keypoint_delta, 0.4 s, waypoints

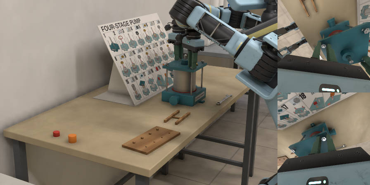R 192 451 1997, 1 100 1, 65 -1 76, 20. L 237 450 1828, 0 100 0, -41 0 91, 20. Base. Camera 638, 0 30 95, 100 0 0

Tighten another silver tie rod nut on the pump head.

R500499500520500512480501490 L500500500502500477499500523
